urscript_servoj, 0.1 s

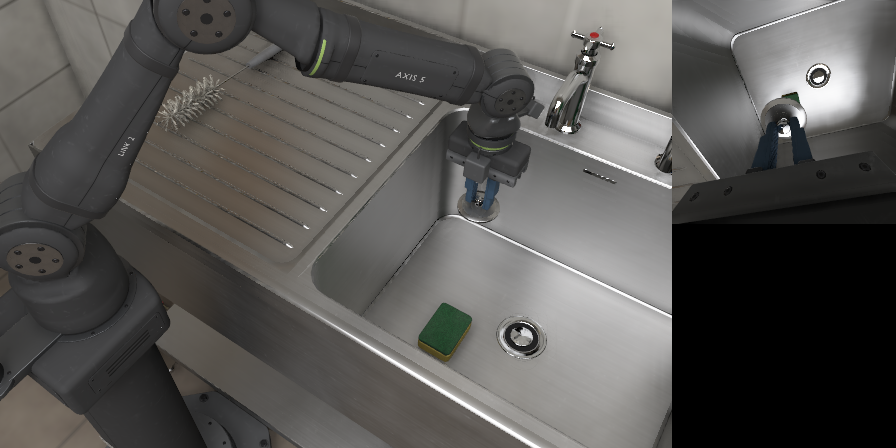R joints 44 47 67 0 66 -44, 483 -446 304, 1 -1 -100, 0 -100 1, 19. Camera -200 -688 1084, 50 39 -77, 58 -81 -4
servoj([0.7656, 0.8155, 1.1616, -0.0019, 1.1538, -0.7637])
rq_move(211)

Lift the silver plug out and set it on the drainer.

servoj([0.7189, 0.7161, 1.2412, -0.0071, 1.1854, -0.7151])
rq_move(229)
